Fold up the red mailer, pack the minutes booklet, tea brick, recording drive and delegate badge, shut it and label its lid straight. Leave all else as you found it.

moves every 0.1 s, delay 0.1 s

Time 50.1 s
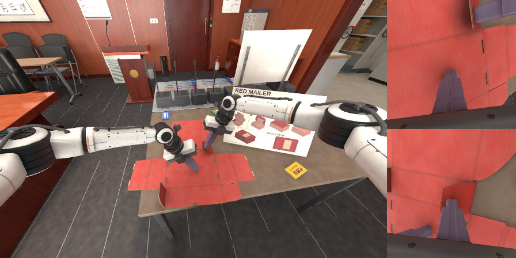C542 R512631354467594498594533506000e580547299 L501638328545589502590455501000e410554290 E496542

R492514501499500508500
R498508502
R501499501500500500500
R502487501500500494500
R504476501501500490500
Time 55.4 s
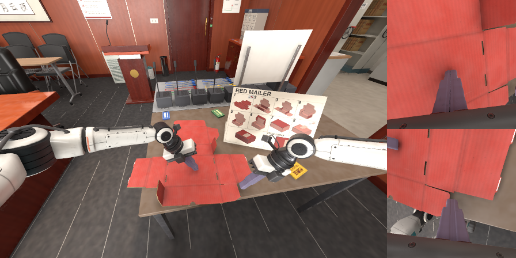C542 R548635305460592498592540506000e625542262 L501638329544590502590456501000e410554290 E496542

R501509502500500497500
hold
hold
hold
hold
R497504498500502492500
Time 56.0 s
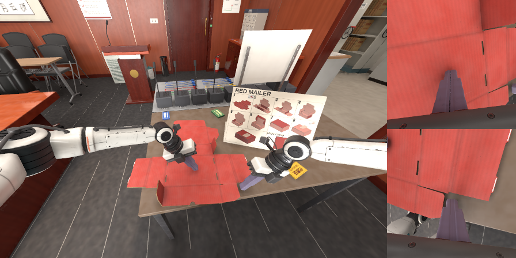C542 R548638306464593498593536506000e624542264 L501638329544590502590456501000e410554290 E496542

R495506496500503484500
R495505498501502483500
R497503501501501485500
R497502501500501491500
R495501501500500498500
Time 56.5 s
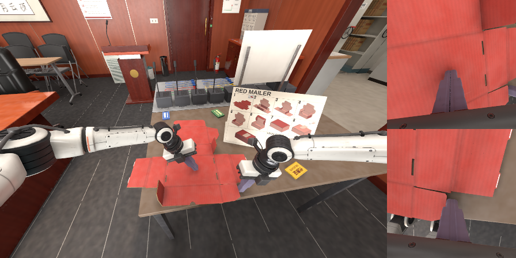C542 R546639304487599500599513503000e616540276 L501638329544590502590456501000e410554290 E496542

R493501501500499504500
R492500501499500509500
R492499500499500516500
R491497500499500521500
R490494501499500522500
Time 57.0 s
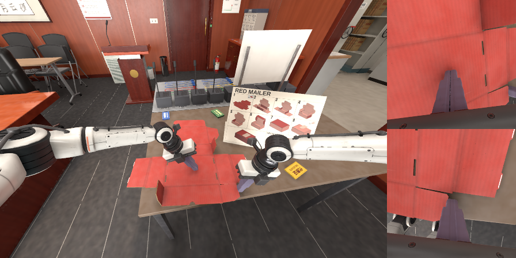C542 R545639304479598499598521503000e618541272 L500638329544590502590456501000e410554290 E496542

R488491501499500519500
R482485502
R476480501501499502500
R470481501501499495500e485488525
R472487500500499489500e476486535
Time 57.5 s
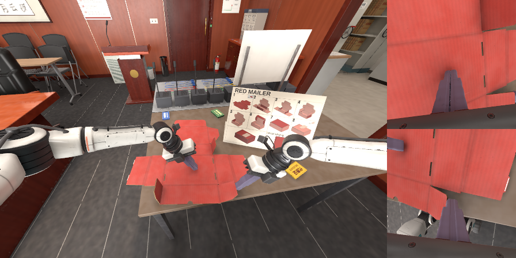C542 R539632304459591499591541502000e623542265 L500638329544590503590456501000e410554290 E496542

R473491500501500488500e469487538
R472496500501500491500e467490535
R472504500
R473510500499500503500
R470510499499500508500
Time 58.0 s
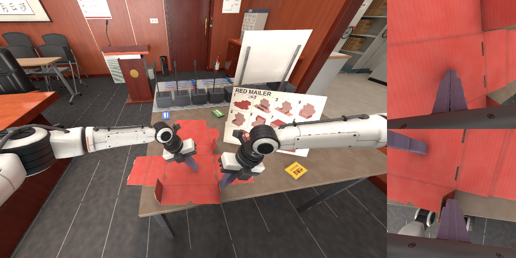C542 R524628304475597500597525503000e608536284 L501638329544590503590456501000e411554290 E496542

R468509499499500510500
R476512500499500511500
R488514501500500510500
R497510501500500506500
R500502501500500501500
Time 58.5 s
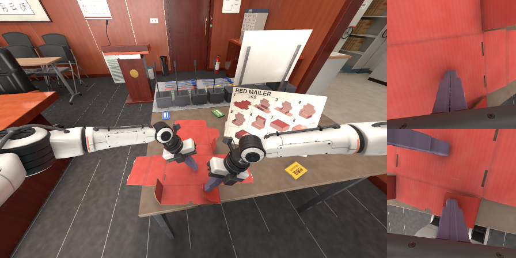C542 R510634303459591499591541503000e605544286 L500638329544590503590456501000e410554290 E496542

R502490501500500495500
R504479501500500491500e490479509
R505469501500500490500
R506465502500500491500
R507469502500500491500
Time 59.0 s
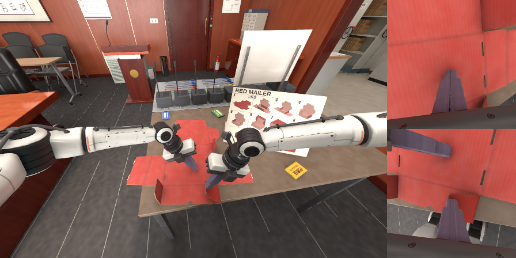C542 R512626303468595500595532503000e602537288 L500638329544590503590456501000e410554290 E496542

R508477501500500491500
R505487501
hold
hold
hold
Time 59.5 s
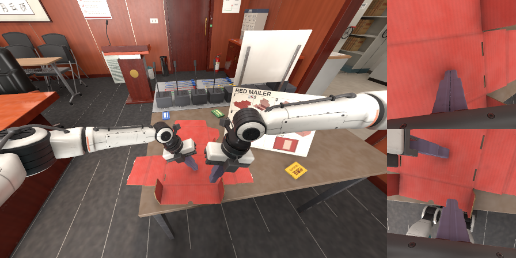C542 R514615303479598500598521503000e600530289 L500638329544590503590456501000e410554290 E496542

hold
hold
R503502501502491498540
R505502500504481497540e495497502 L502512495
R506502499505472497540e497495501 L500503496498501499500
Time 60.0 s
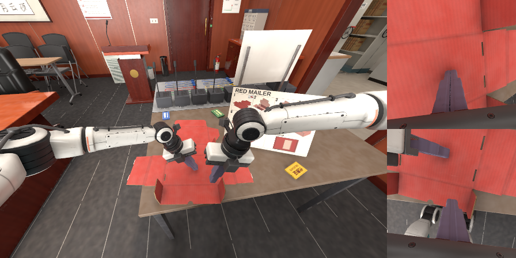C542 R515615303480598500598520509000e599530290 L500638329544590503590456501000e410554290 E496542

R508502499506466496540e497496501 L501493496498502498500
R509501498506464495540e498497501 L516488497498502492500
R509501498505463495540e495497502 L532487500499501487500
R509502498505463495532 L532498501500500487500
R509502498504463495500 L524507501500500490500
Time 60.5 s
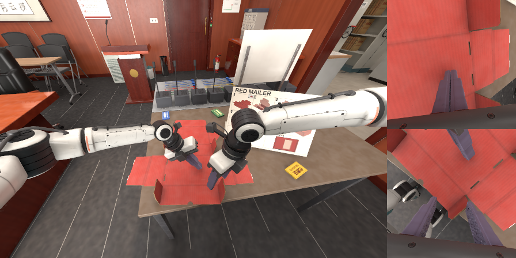C542 R519616302488599500574509567071e598527290 L507634328554584499584446501000e410557289 E496542

R509502498503463494500 L513513500500500494500
R509503498503463494500 L505516500
R508506498502467495500e496497502 L501515500
R507512499501473496500 L500518499
R504521501500484498500
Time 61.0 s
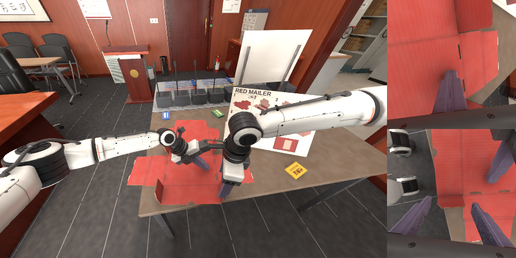C542 R524617301498600501514499599083e596527291 L514638329563578500578437500000e413564288 E496542

R502528501 L500517499
R501526501500499500500
R500520502
R500511506
R501504510
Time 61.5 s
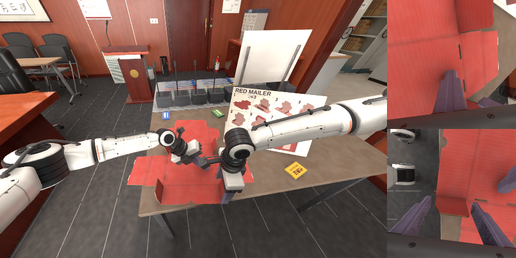C542 R525629301500600502499498600082e594533294 L514638329563578500578437500000e413565288 E496542

R500499510
R500496508
R500493510
R501491512
R501490514e500491499
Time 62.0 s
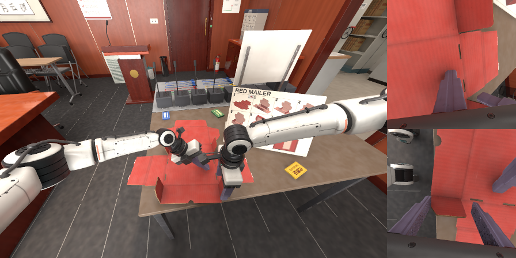C542 R524628304500600501499499600083e594533294 L514638329563577500577437500000e413565288 E496542

R500489517
R500489522
R500490526
R499492529
R499496531
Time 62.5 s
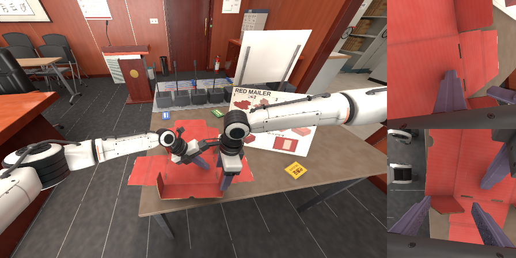C542 R524622311500600500499500600084e593530294 L514638330564577501577436500000e413565288 E496542

R499500529
R499504526
R499508524
R499510521e492503504
R499512518e494503503
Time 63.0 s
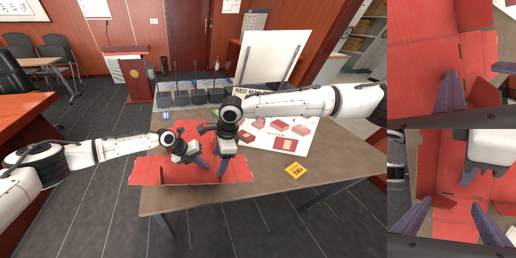C542 R524619324500600500499500600083e589530296 L515638330563577501577437500000e413565288 E496542

R500513515e494504503 L498516496
R500513510e497505502 L494511496499500504500e500495502
R501512506 L489504496499500507500
L480492496498500509500
R501509499 L474482498498500510500
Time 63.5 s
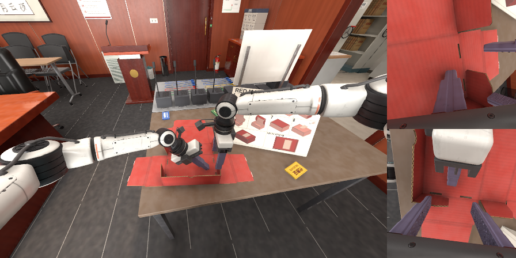C542 R523621330499600500499500600082e586531296 L513637329561579501579439500000e412562288 E496542

L481477500499501508500
L488484499499501506500
L493493500
L497499501500500501500
hold
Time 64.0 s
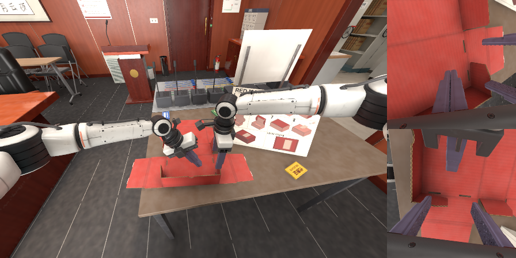C542 R523622331500600500499500600082e586531296 L504629328551586500586449501000e408553289 E496542

hold
hold
hold
L501500500
hold
hold
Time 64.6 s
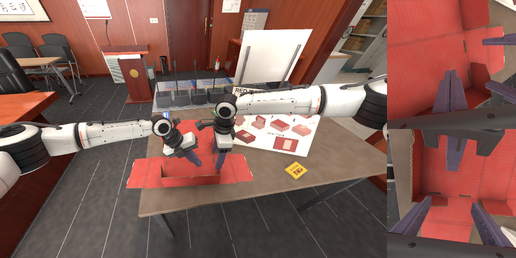C542 R523622331500600500499500600082e586531296 L504629328551586500586449501000e408553289 E496542

L500500500
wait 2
L492491500500499501540
L483480500500499503540
L476471500500499505540e486475497
L475468498501502505540e483473494
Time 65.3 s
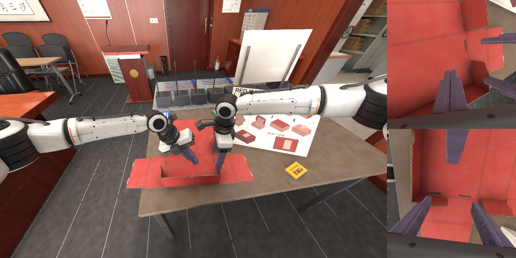C542 R523622331500600500499500600082e586531296 L499622328548588501588452501000e405549289 E496542

L484477497506513504540
L495489496512524503540
L503497495514530501540
L506498495515532500540
L506500494516533501540e502502501
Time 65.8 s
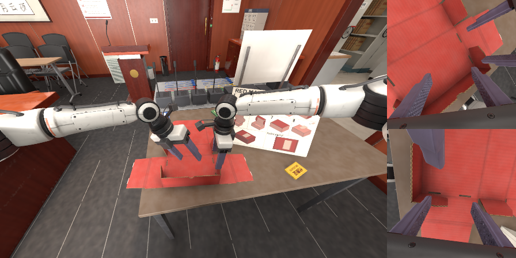C542 R523622331500600500499500600082e586531296 L494614326544590501583459461091e401543287 E496542

L506500495517534501526e502501501
L507500495516534500500e502501501
L507500495516534500500e502502501
L506500495516534500500e502502501
L507501495516532500500
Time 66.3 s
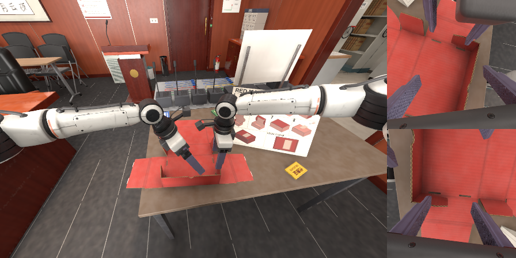C542 R523622331500600500499500600082e586531296 L498613322545590501538482409127e402543287 E496542

L511511497513525500500
L516523501508517500500
L521535505504509500500
L523543507
L521541507
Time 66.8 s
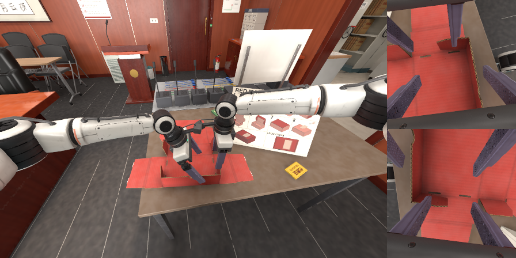C542 R523622331500600500499500600082e586531296 L506625322545589500503498400127e408550290 E496542

L518534507e523516504
L512526506
L506518504
L503516502
R501507499 L502518501
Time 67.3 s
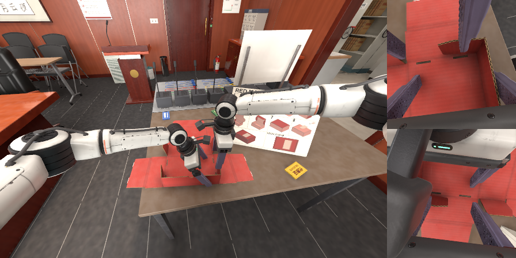C542 R523622331500600501499499600082e586531297 L514638326545589502504500400126e419558292 E496542

R501500501501498500500 L502518500
R502492506501496500500
R502491518
R500495529500500501500
R499499542498500500500
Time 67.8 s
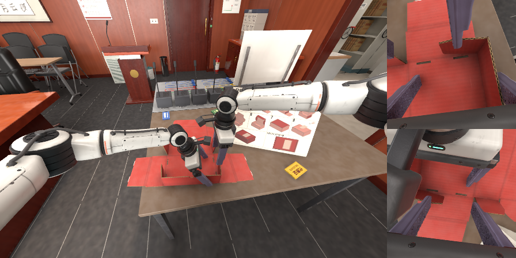C542 R524618335500600502495498600082e586530297 L514638326545589504504502400127e419558292 E496542

R499499551e470507510
R499503549499500500500e466509510
R500508542e470514507
R500519525e479516505
R500529511e490514501
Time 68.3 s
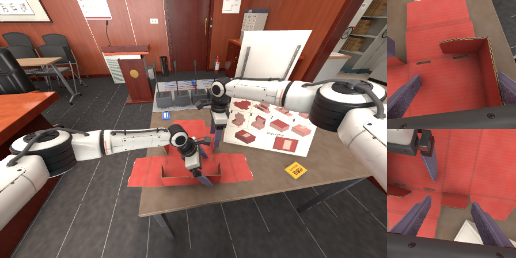C542 R523620358500600498496502600082e571536302 L514638326545589504504502400127e419558292 E496542

R500528504
R501521502
R501512497
R501505494
R501500494
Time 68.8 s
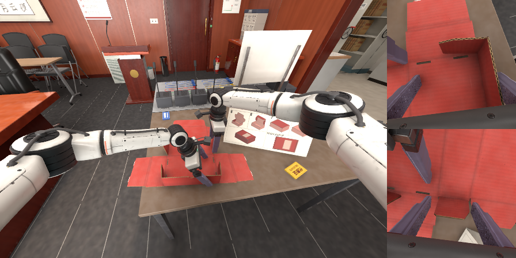C542 R523630358500600499495501600082e568542302 L514638326545589504504502400127e419558292 E496542

R501497495
R501495494
R501494492
R501492489
R501491485
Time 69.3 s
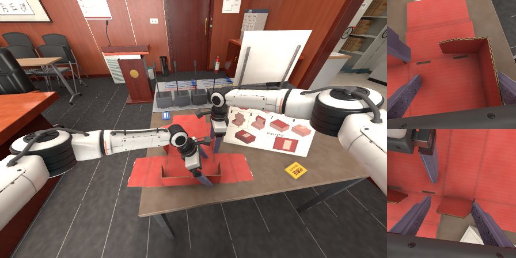C542 R524626355500600501496499600084e573539302 L514638326545589504504502400127e419558292 E496542

R502492481497500500500
R502494477
R502496473e513490496
R502499472
R501504474
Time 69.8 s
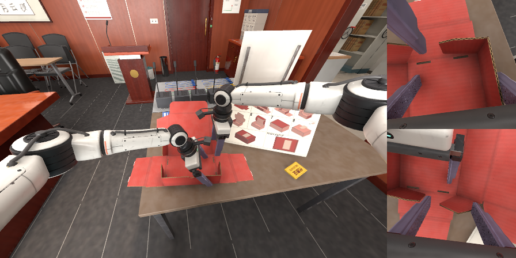C542 R524620345500600502495498600084e580533299 L514638326546589504504502400127e419558292 E496542

R501507476
R501510478
R501512480
R502514482
R502515485
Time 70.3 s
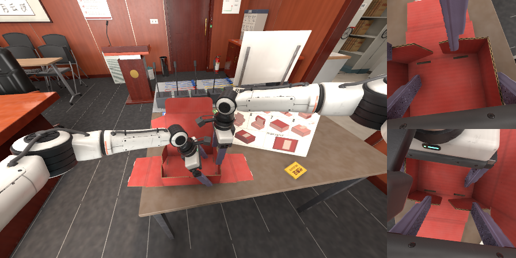C541 R523620334500600502496498600083e586531298 L514638327546589504504502400127e419559292 E496542

R501515490
R501514494
R502515497
R502517497e498504501
R502518498
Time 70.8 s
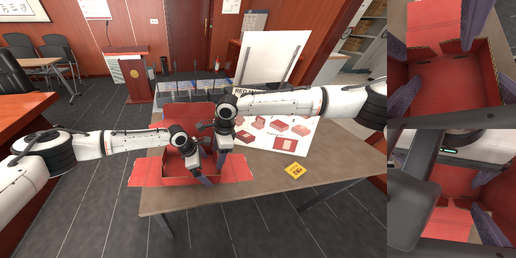C541 R523621331500600502496498600081e587532297 L514638327546589504504502400127e419559292 E496542

hold
hold
R502517498497500500489
hold
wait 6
R502517498
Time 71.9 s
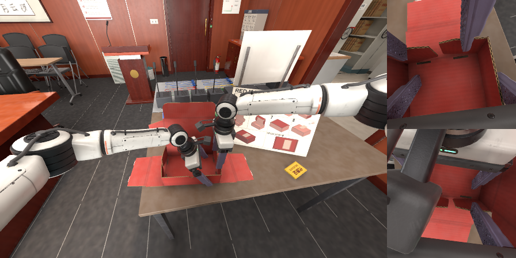C541 R523621331500600502496498600077e586531297 L514638327546589504504502400127e419558292 E496542

hold
L498512497
L495502497
L487488496
L476473496
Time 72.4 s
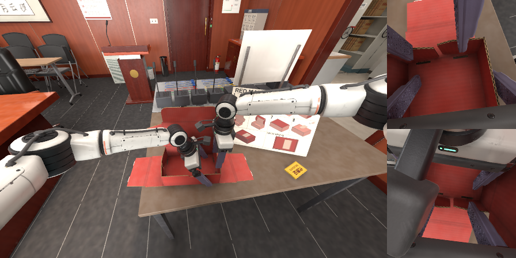C542 R523621330500600500495500600068e586531297 L513637326545589503504501400128e418558292 E496542

L470464497e470477494
L466465497e468477491
L465469498497498501500e470481489
L464474498495494502500e474482489
L464482499492486505500
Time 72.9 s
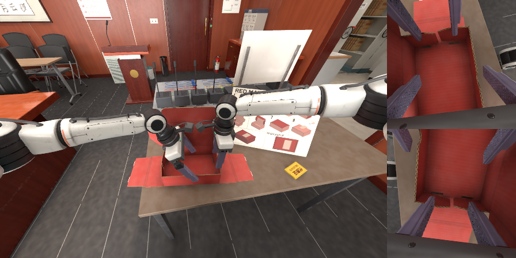C542 R523622330500600500495500600068e586531297 L497620324545589501505498400127e402548287 E496542

L464493499489476508500
L464500500487471510500
L464502500487469510500
L464502500489468510500
L464501500490467510500e492487494
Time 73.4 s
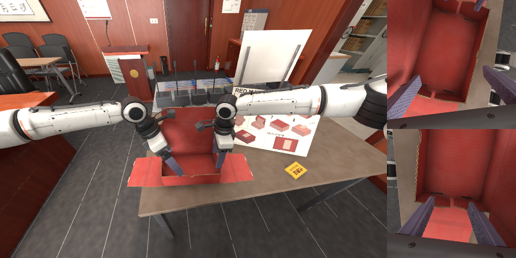C542 R523622330500600500495500600068e586531297 L477615323531595500550484415127e393540283 E496542

L464501499491467510500e494485495
L465501500493467511500
L465502500494467511500
L464502500495466510500
L463502501497469509500
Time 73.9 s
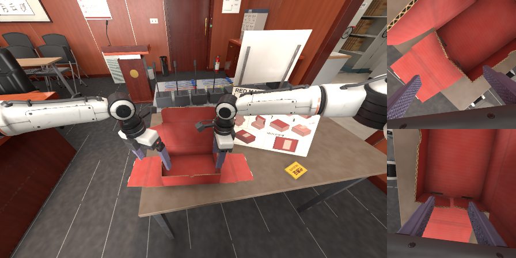C542 R523622330500600500496500600068e586531297 L457615322512599500593489465127e389534279 E496542

L461504503498475508500
L459507505499484505500e488499489
L455511508499493502500e484502485
L459511509e486504486
L468510507
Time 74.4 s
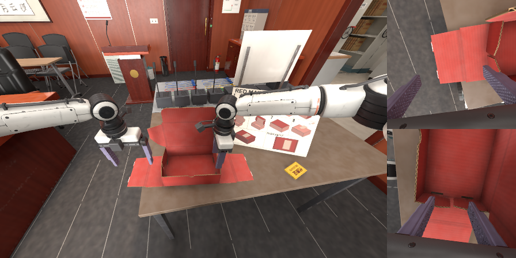C542 R523622330500600500496500600068e586531297 L434618324501600500600499504127e381534273 E496542

L480506506500500501500
L492503504
hold
hold
hold
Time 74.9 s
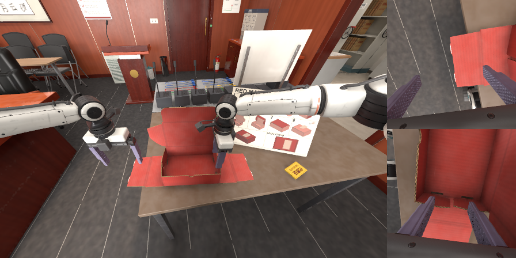C542 R523622330500600500496500600068e586531297 L424620326500600499600500505127e378534270 E496542

hold
L501501502
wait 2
L500501502
hold
L500502502500500500460
L499505501500500499460
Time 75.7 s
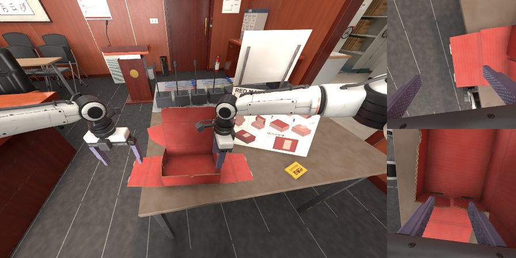C542 R523622330500600500496500600068e586531297 L424620326500600500600500504127e379534270 E496542

L497509501500500499460
L495512502500500498460
L493515501500500498460
L493516501500500497460
L493516502500500497460
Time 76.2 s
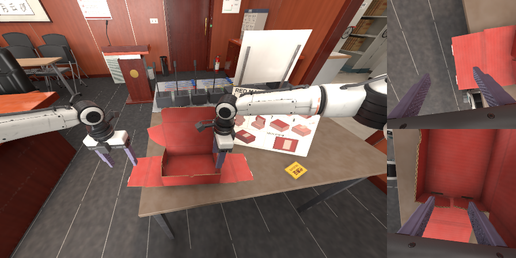C542 R523622330500600500496500600068e586531297 L422625326503600500600497504084e377537269 E496542

L495516502500501496460
L497516501500500494460
L499517501500500492477
L499517501500500492500
L499514501500500493500
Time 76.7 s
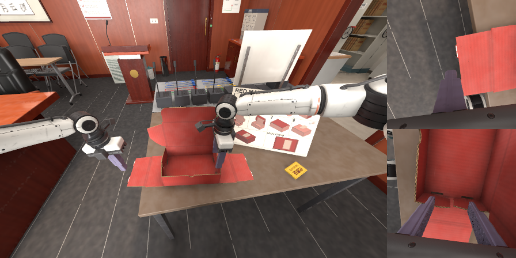C542 R523622330500600500496500600068e586531297 L420633326513599500599487504000e375542266 E496542

L500512502501500494500
L504516502501500491500
L508519501500500487500
L510513501500500487500e499509497
L511503502501500490500e499504498
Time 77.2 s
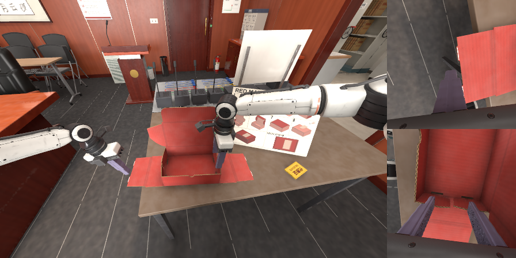C542 R523622330500600500496500600068e586531297 L421642326530595500595470504000e373549263 E496542

L509493502501500494500
L505488501500500497500
L506485501499500497500
L509484501499500497500
L512484501500500498500
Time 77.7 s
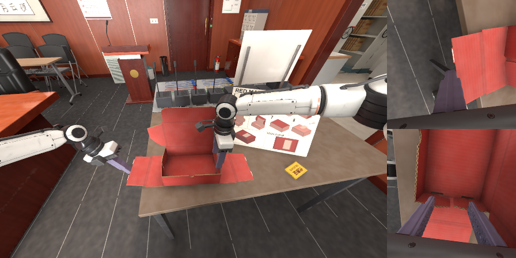C542 R523622330500600500496500600068e586531297 L425638326541591501591459504000e372549261 E496542

L516485502500500498500
L521489502500500497500
L526494502500500496500
L524502502500500496500
L520509502500500496500
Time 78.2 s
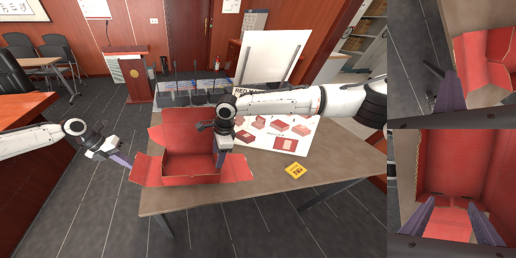C542 R523622330500600500496500600068e586531297 L432630327545589502589455504000e372547261 E496542

L515514501
L511515501499500503500
L506515501498501515500e513491519
L505518500497501527500e524484532
L505522500497501532500e535485541
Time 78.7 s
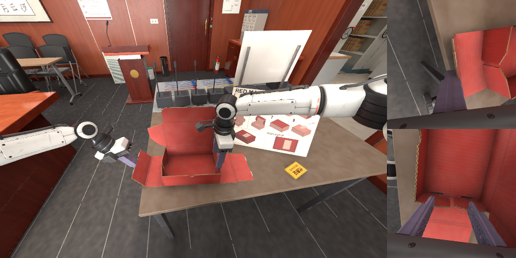C541 R524622331500600500496500600068e586531298 L438634328540592502591460504000e376547266 E496542

L504526500497500531500
R502514499 L504528500497500521500
R499504504499500500500 L499504504499500499514
L494504504499500498505
L498506503
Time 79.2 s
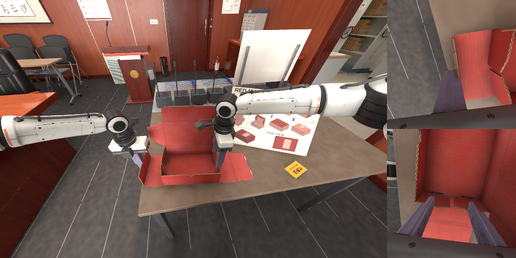C542 R522621330500600500496500600069e585531297 L439631328509600501600491504000e384539277 E496542

hold
L500507499
R501505500 L499507499
R500505500 L499507499499500498500
R501507500 L502506500499501483500
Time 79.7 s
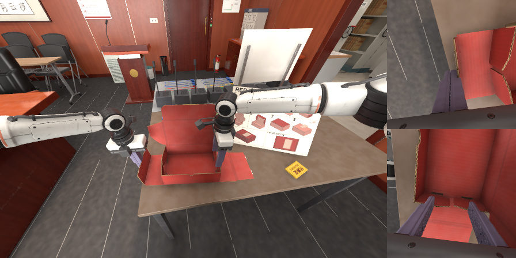C542 R523620331500600500496500600070e586531297 L439631328507600501600492504000e385538277 E496542

R501510500 L502505501500501469500
R501512500 L501505501501500468500
R501514500 L503505501501500474500
L503509500501500483500e494517488
R501514499 L502512499501499491500e498510495
